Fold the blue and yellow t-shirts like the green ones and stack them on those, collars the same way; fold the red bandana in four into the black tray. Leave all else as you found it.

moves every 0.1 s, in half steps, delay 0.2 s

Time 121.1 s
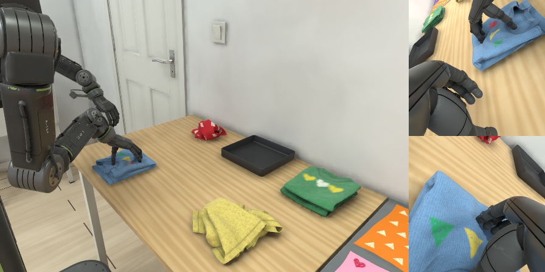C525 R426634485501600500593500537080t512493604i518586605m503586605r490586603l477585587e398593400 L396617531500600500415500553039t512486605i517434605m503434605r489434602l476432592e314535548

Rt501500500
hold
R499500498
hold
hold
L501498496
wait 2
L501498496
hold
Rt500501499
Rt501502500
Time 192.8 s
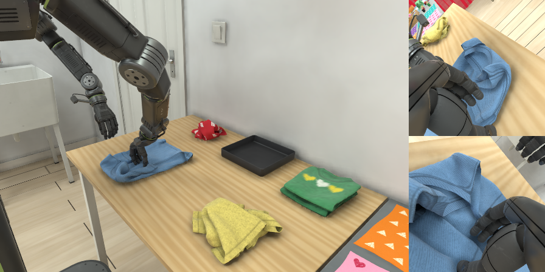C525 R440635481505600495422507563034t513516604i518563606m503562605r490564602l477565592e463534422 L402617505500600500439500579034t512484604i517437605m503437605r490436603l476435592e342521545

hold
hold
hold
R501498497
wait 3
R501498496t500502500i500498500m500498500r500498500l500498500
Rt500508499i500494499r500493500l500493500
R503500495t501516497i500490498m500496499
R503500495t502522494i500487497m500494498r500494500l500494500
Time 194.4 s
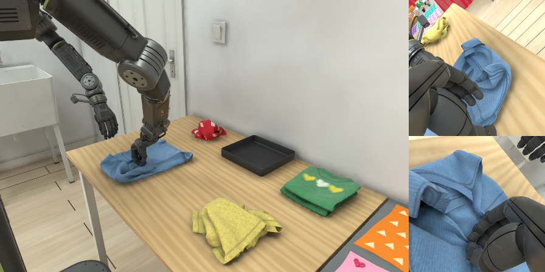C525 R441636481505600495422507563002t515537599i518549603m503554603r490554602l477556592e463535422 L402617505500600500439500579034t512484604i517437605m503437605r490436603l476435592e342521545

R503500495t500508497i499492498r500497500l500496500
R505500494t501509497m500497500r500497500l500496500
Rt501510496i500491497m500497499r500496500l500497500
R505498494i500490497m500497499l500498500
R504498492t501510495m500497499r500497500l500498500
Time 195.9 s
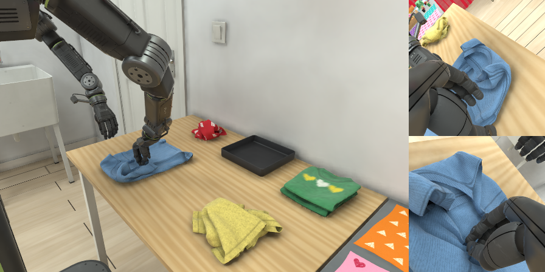C525 R443633479505600496422507563000t514540601i518548605m504546604r490544602l477545592e466532420 L402617505500600500439500579034t512484604i517437605m503437605r490436603l476435592e342521545

R504472492r500499500l500499500
Rt502512494m500498499r500499500l500499500
Ri500486495
Rr500499500l500499500
hold
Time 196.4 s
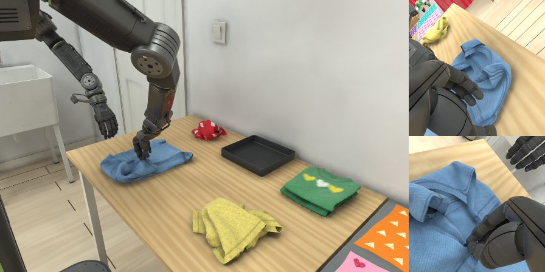C525 R444627477505600496422507563000t512541601i516548606m504543603r490542602l477543592e471527419 L402617505500600500439500579034t512484604i517437605m503437605r490436603l476435592e342521545

Rt502513493m500498499r500499500l500499500
R501496496500502500500i499486494
R509490487503510501500
R516484476503522503500t502511495
R522480468505530503500
R524476463506534505500i497490496 L503500495
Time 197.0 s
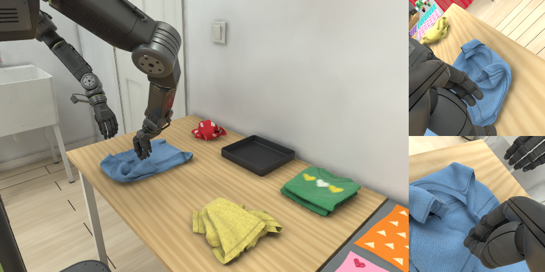C525 R445626477505600496424506565000t513543600i519543605m503543603r490540602l477542592e472526418 L402617505500600500439500579034t512484604i517437605m503437605r490436603l476435592e342521545

R524476461506536505500r500502500l500501500 L516506485501498502500
R526474461504536505500m500497499l500502500 L532512473503496501500e546510494
R524478461504538505500i499488495 L546516465503496503500
R526480461504538505500t503508496i500489495 L553518461505496503500i500499500
R524486461503536503500t502499500i501495498m500500501 L554520458505496503500
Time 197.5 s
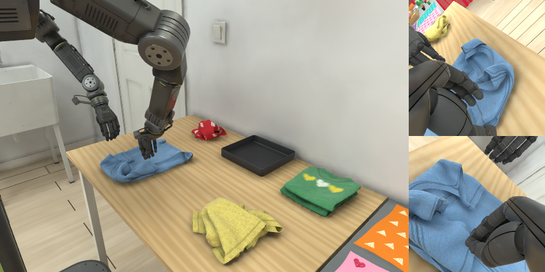C525 R449622470502600498441502581000t512543601i517545606m503543604r490542602l477543592e478520410 L405618503500600500438500579034t512484604i517437605m503437605r490436603l476435592e344522545

R524490461503534501500t501493502i501498500m500501502e517464501 L556520458505496503500
R521496460500532500500i500499500m500502501e513476494 L554520458505496503500
R523502459500532500500e508488479 L554520458505496503500
R523504459500532500500t500496501m500501500e505498469 L554520458505496503500
R523504459500532500500m501500500e502504460 L552520459
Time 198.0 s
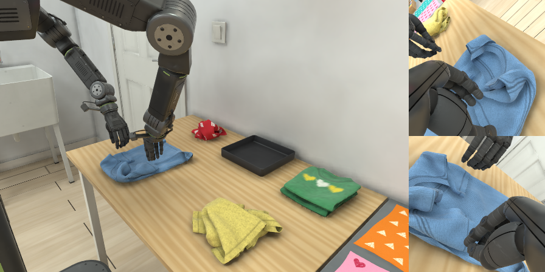C525 R454620463500600500462500592000t512539602i519545606m503544605r490542602l477544592e482513409 L416622495497600503436496577035t512484604i517436605m503437605r490436603l476435592e356526541

R521506460500532500500e500508454 L541522469503498501500
R521506460500532500500t501499500e499510448 L525526480
R523506459499532498500t501503499i500497499m500499499e496514447 L514528490
R520504462499530498500t502511495i499493497m500497498e495512445 L506528494
R515502472499522498500t502512495i499492497m500496498e496508459 L503520497
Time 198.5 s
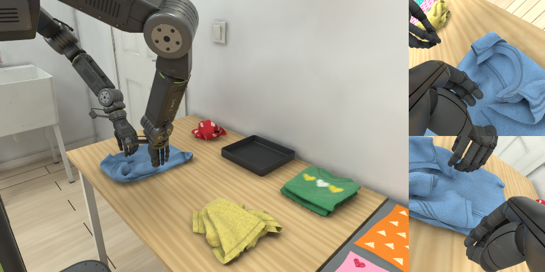C525 R459621455499600500483499599000t512536602i518544605m504544605r490542602l477544592e482513401 L424627489495600505435493576035t512484604i517436605m503437605r490436603l476435592e365531534

R507502483t500496502i500499500m500498501e497504476
Ri500500501e498502492 L500504500
Rt500496502
hold
Rt500500501
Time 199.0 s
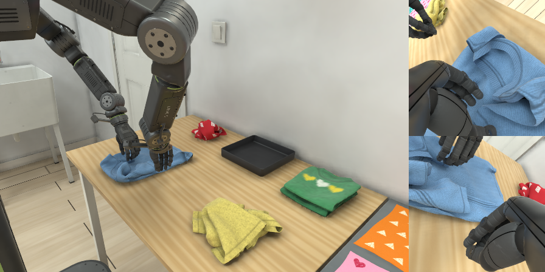C525 R461622450500600500494500600000t512535603i519544606m504543606r490542602l477544592e482514394 L425630489496600505435493576035t512484604i517436605m503437605r490436603l476435592e367533531

Rt500501501i500499500
hold
Rt501503498i499495498m500498499
Ri499496499 Lt500502500i500499500m500498500r500499500l501498500
L499500498i500498500r500498500
L501502496503500501500i500499500r500499500
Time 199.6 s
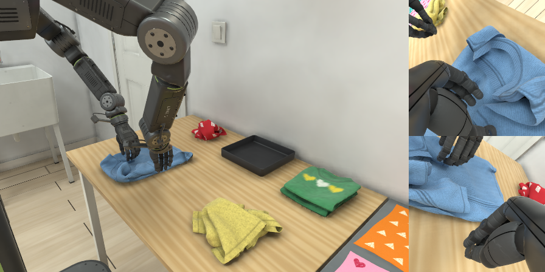C525 R461622450500600500494500600000t512535604i518542606m503543606r490542602l477544592e482514394 L425631489496600505435493576035t512484604i517436605m503437605r490436603l476435592e367533531

Rt501504499 L503504495t500503500i500497500m500497500r500497500l500498500
L504504492503500503500t500501500i500499500m500499500r500499500l500499500
L505504494503498503500t500504500i500497500m500496500r500496500l500497500
Rt501503499 L505504494503498503500
L503508495i500498500m500498500
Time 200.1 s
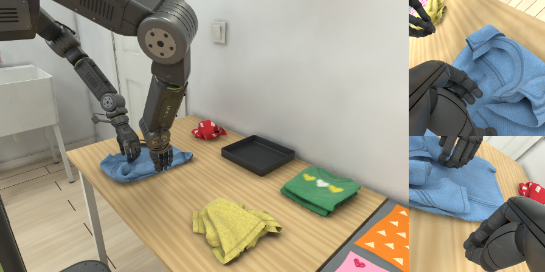C525 R461622450500600500494500600000t511534603i518541605m503542605r490542602l477544592e482514394 L426631488495600506435492576041t512487604i518434605m503434605r490434603l477432592e368534530

L501512496503500501500
L499518498
L497520499
L497516499
L497510499
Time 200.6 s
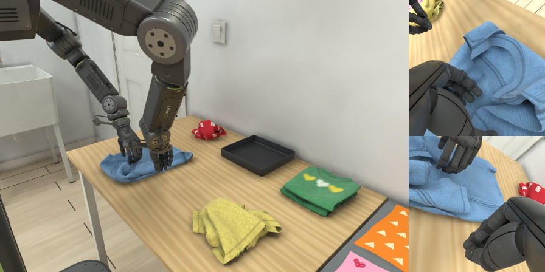C525 R461622450500600500494500600000t511534603i518541605m503542605r490542602l477544592e482514394 L427633488493599508435490575046t512490604i518432605m503431605r490431603l477430592e370535528

hold
Ri500499500
hold
hold
L496498501t501498500i500501500r500504500l500502500
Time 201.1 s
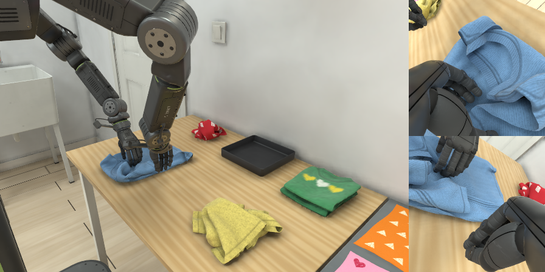C525 R461622450500600500494500600000t511535603i518541605m503542605r490542602l477544592e482514394 L426636488493599508435489575046t512490604i518432605m503432605r490431603l477430592e370536526

L494498502t501493500i500503500m500502500r500507500l500506500
L495498504t500497500i500502500r500502500l500500499
L493500504t500497500m500501500r500504500l500504500
Lt500491499i500505499m500503499r500503500l500504500
L493500504t500496500i500505500m500505500r500505500l500505500
L493498504t500497500l500504500
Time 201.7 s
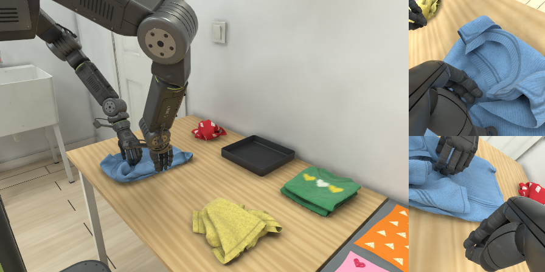C525 R461622450500600500494500600000t511535603i518542605m503542605r490542602l477544592e482514394 L426636488493599508435489575040t513486604i518434605m503433605r490435603l477432592e370536527

L493498504t500498501i500504501m500504501r500504500l500504500
Ri500497499 L493498504i500504500m500505500
Rt501503499 L493500504t500497501i500505500m500506500r500505500l500504500
L493500504t500496500i500505500m500506500l500503500
L492500502t500496499i500502500m500502500r500504500l500504500
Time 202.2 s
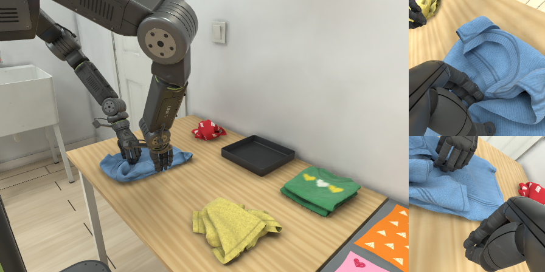C525 R461622450500600500494500600000t511535603i518542605m503542605r490542602l477544592e482514394 L425636489493599508435489575028t513480604i517440605m503439606r490441603l477440592e369536527

Ri499498499 Lt501487496i500507498m500504498r500504500l500505500
Lt502479493i500511497m500506498r500504500l500505500
Lm500506498
hold
Lt500497499r500503500l500502500
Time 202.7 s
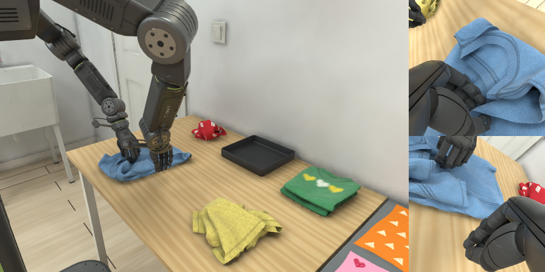C525 R461622450500600500494500600000t511535603i518542605m503542605r490542602l477544592e482514394 L424636490493599508435489575008t514468602i518449604m503446604r490448603l477446592e369536528

Lt500501501i500502500m500501500l500502500
Lt499503501i500501500l500502500
Lt499504502m500500501r500502499l500502500
Lt499505502i500499500
Lt499505502i500499501
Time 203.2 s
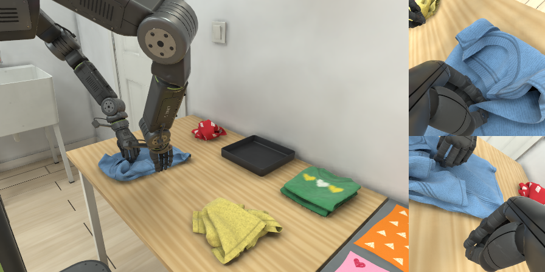C525 R461622450500600500494500600000t512535603i518542605m503542605r490542602l477544592e482514394 L424636490493599508435489575002t514464601i518451604m503449604r490451603l477450592e369536528

Ll500501500
Li500499501r500501500
Ll500501500
hold
Lt500501501r500501500
hold
L498498501499500498500t500501500
L498494501497500497500t500502500i500499500m500499500r500497500l500497500
L498490501494500495500t500504500i500498500m500498500r500494500l500494500
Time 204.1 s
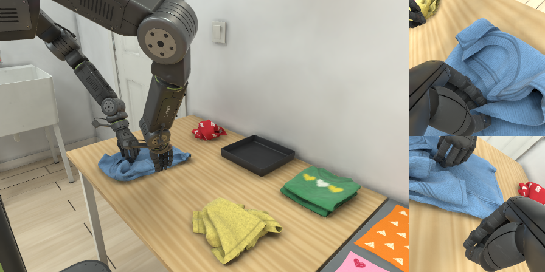C525 R461622450500600500494500600000t512535603i518542605m503542605r490542602l477544592e482514394 L424636490493599508435489575009t512470604i518449605m503448605r490453602l477452592e369536528

L497486499494500494500t500504500i500497500r500493500
L497486499494500494500l500495500
Lt500502500
Rt501504499
hold
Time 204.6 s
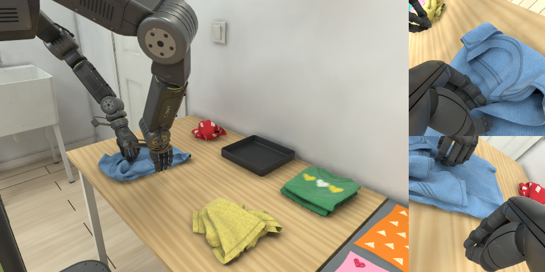C525 R461622450500600500494500600000t512535603i518542605m503542605r490542602l477544592e482514394 L425634490496600505435494576015t512474604i518447605m503447605r490447602l477446592e367536529

Lt500499500m500499500r500502500l500502500
Lt501493499i500504499m500501500
Lt500499500i500501500m500500501
Lt501493498i500504499m500502500
Lt500502501i500499501m500500501
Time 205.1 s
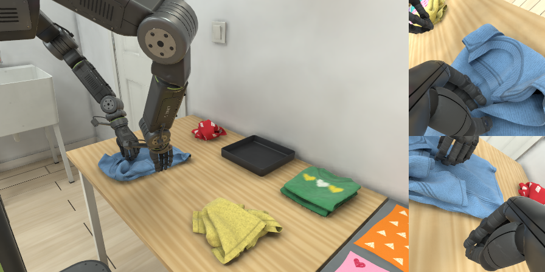C525 R461622450500600500494500600000t512535603i518542605m503542605r490542602l477544592e482514394 L425634490497600504435495576014t512474604i518447605m503446605r490447602l477446592e366536529

Lt500497499i500501499m500501499
Lt500504501i500499500m500501500l500502500
Lt500498500i500502500r500502500
Lt501491497i499505499m500503499
Lt502482493i499510497m500505498r500505500l500503500
Lt500503501i500499500m500500501r500501500l500501500
Lt500499500i500501500m500501500r500503500l500503500
Rt501503499 Lt501492497i500506498m500502499r500502500l500503500
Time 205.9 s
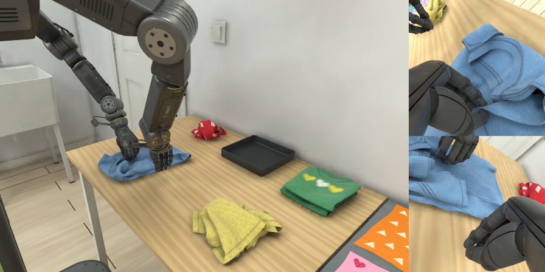C525 R461622450500600500494500600000t512535603i518542605m503542605r490542602l477544592e482514394 L425634490497600504435495576000t513464602i517452604m503451604r490451602l477449592e366536529

Lt502485494i500509497m500504498r500503500
Lt502485494i500508497m500504499
Li499509497r500502500l500501500
Lt502486493m500502499l500501500
Lt502485493i499511496m501503499r500502500l500502500
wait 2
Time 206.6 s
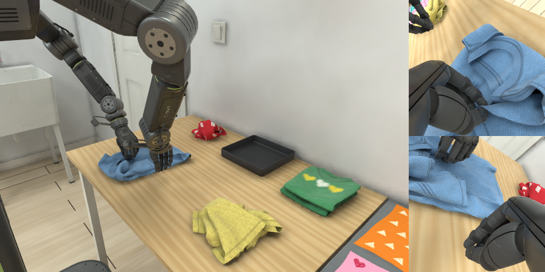C525 R461622450500600500494500600000t512535603i518542605m503542605r490542602l477544592e482514394 L425634490497600504435495576000t513463602i517451605m503454603r490455602l476454592e366536529

L497494499m500503499
L496484501i499512496
L493472504
L492464507r500501500l500501500
L490458507t502484493m500504499e492472530
L492458507
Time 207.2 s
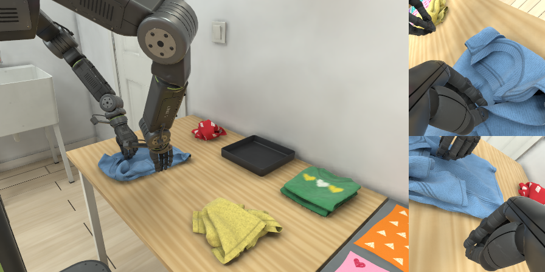C525 R461622450500600500494500600000t512535603i518542605m503542605r490542602l477544592e482514394 L424632490497600504435495576000t513463602i517452605m504454604r490456602l476455592e366535530

L491462505i500512495
L492474502t502483492i500513495r500501500l500501500
hold
hold
hold
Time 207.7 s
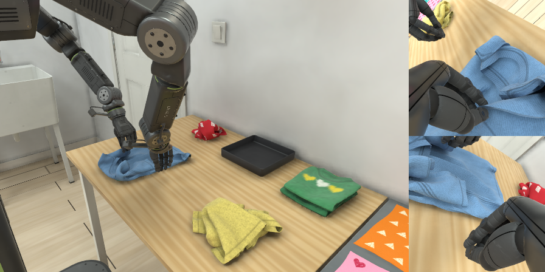C525 R461622450500600500494500600000t512535603i518542605m503542605r490542602l477544592e481514394 L423625492497600504435495576000t513463603i518452605m503455604r490458602l476456592e364530536

Lm500504498
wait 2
Re493510479 Lm501504498
Re489518466
Re484522457
Rt500502499e483522457
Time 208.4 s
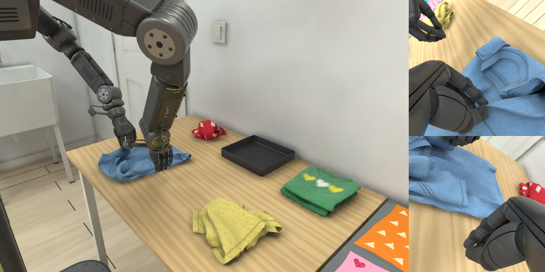C525 R461622451500600500494500600000t512535603i518542605m503542605r490542602l477544592e481515393 L423624492497600504435495576000t513463603i518452605m503455604r490458602l476456592e363530536

hold
hold
hold
hold
hold
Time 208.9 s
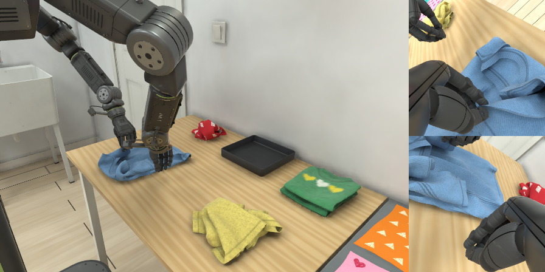C525 R461622450500600500494500600000t511535603i518542605m503542605r490542602l477544592e479518387 L423624491497600504435495576000t514463603i518452605m504455604r490458602l476456592e363530536

hold
R498494501i500498500 L488490508499490498500
R497488503t501500500i500501500m500502500r500502500l500502500 L477482520497482497500
R497482503t501494501i500508501m500509501r500508500l500506500 L467476527496474495500
R495480506t501497501i500505500m500505500r500505500l500505500 L463474530496472495500
R495480504t501492501i500511501m500509500r500508500l500507500 L461476531496470495500
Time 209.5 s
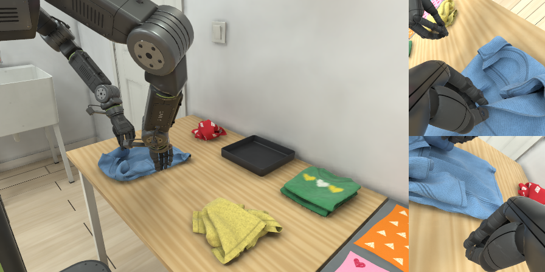C525 R461621451500600500494500600000t511534603i518542605m503543605r490543602l477545592e479518386 L421623493497600503431496572000t514463603i518452605m504455604r490458602l476456592e361529537

R497480505t500499501i500505500m500501500r500501500l500503500 L461478531496470495500
R497482505t501494501i500510500m500506500r500506500l500507500 L464482532497470497500
R497482505t501499500i500502499m500501500r500501500l500502500 L463488530497470499500
R497482505t501494500i500507499m500506500r500507500l500507500 L465492530499468498500
R497482505t500499500i500500499m500501500r500501500l500501500 L465496530500468500500
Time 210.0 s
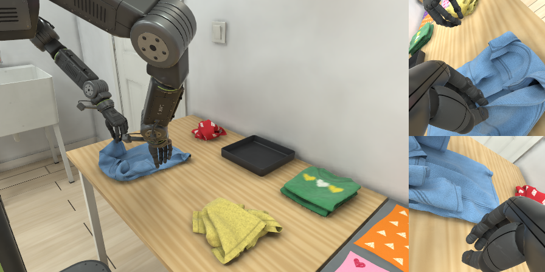C525 R461617452500600500494500600011t512528605i518552606m503551605r490552602l477553592e481514387 L414619499500600500418500557000t513463603i518452605m504455604r490458602l476456592e345529539

R497480505t500494500i500506500m500506500r500506500l500506500 L465498530500468500500
R497480505t500498500i500502500m500502500r500501500l500501500 L465500530500468500500
R497480505t500493500i500507500m500507500r500507500l500507500 L465500528502468499500
R497482503t500489500i500511500m500510500r500511500l501510500 L467500527502470499500
Rt500488500i500512500m500511500r500511500 L475500520502478499500
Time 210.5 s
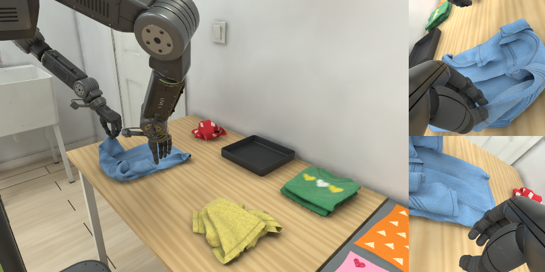C525 R461614453500600500494500600021t513523605i518556605m503557605r490557602l476559592e482512388 L409618505500600499408500540000t513463603i518452605m504455604r490458602l476456592e332531537

R498492501i500508500r500508500l501507500
Rl500504500
L496498501
hold
hold
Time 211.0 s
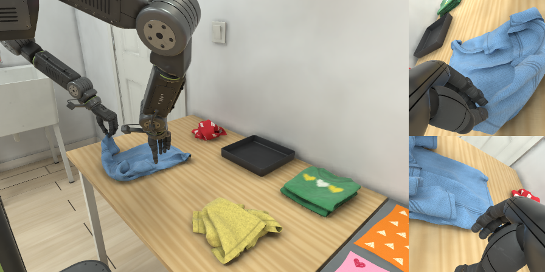C525 R460612454500600500495500600045t513511605i518568605m503568606r490569602l477570592e483510389 L404618509500600500404500527000t513463603i519452605m504455604r490458602l476456592e324532533

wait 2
L499500498
hold
R490496509505496503500
R475490529510488505500
R454482554520474511500
R429474576526462517500
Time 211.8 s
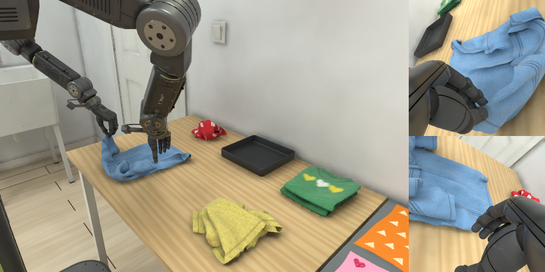C525 R460612454500600500494500600045t513510605i518568605m503568606r490569602l477571592e483510389 L404618509500600500404500527000t513463603i519452605m504455604r490458602l476456592e324532533

R410466587529448520500
R397464586529438518500
R395470574523432514500e472558530
R406480561514430506500e464566526
R427498541501434496500e457572522
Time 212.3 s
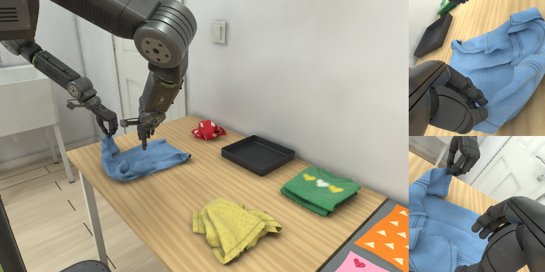C525 R447607468488598514469483594046t513510605i518568605m503568606r490569602l477571592e481516393 L404618509500600500404500527000t513463603i519452605m504455604r490458602l476456592e324532533

R460518525488444481500e452570521
R491532513478458471500e452566519
R521540506472472463500e451560517
R542542502471486459500e454552514
R551538497471498459500e459544511
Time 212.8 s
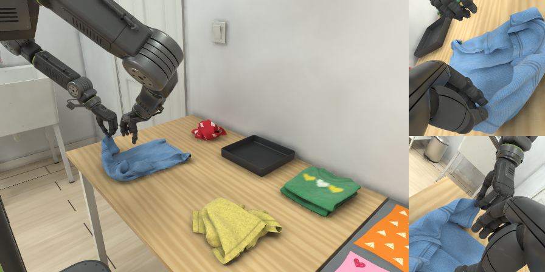C525 R434608477487599507431486571046t513510605i518568605m503568606r490569602l477571592e473528398 L404618509500600500404500527000t513463603i519452605m504455604r490458602l476456592e324532533

R551530495474504464500e467534508
R539520492481506472500e476524505
R525510494
hold
hold
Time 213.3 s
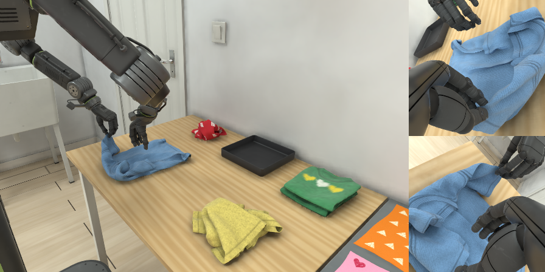C525 R444614476510599489430515570046t513510605i518568605m503568606r490569602l477571592e466537400 L404618509500600500404500527000t513463603i519452605m504455604r490458602l476456592e324532533

hold
hold
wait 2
R492514507503498501500
R486530515506496505500
R480544523508496506500
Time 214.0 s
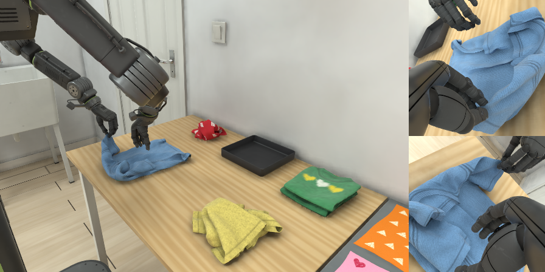C525 R445615476512599488430517570046t513510605i518568605m503568606r490569602l477571592e465537400 L404618509500600500404500527000t513463603i519452605m504455604r490458602l476456592e324532533

R479550525509494508500
R478550524509494508500
R479548521509494508500
R484542515
R488540510
